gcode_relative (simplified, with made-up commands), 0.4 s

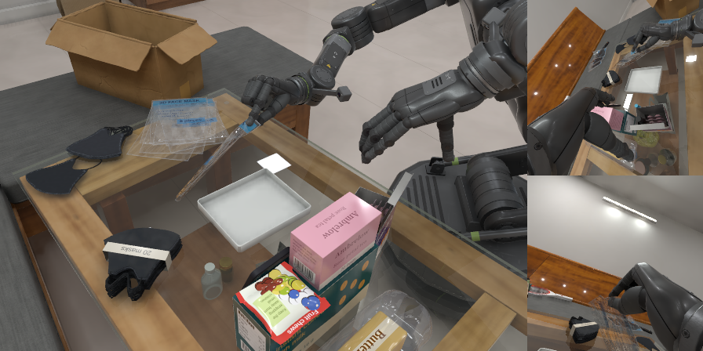R 620 326 204, 41 81 -41, 41 23 88, 0, tips 13 38 125, 17 49 125, 6 45 63, -10 43 56, -22 42 51. L 352 479 279, 0 0 -100, -100 0 0, 96, tips 15 12 123, 21 -106 124, 4 -106 125, -13 -107 122, -28 -104 102. Camera 476 1017 664, 13 -75 -65, -99 -17 0

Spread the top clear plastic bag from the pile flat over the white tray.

T1 G91 G1 X-34.9 Y7.7 Z-53.4
T2 G91 G1 X-0.1 Y0.1 Z0.0
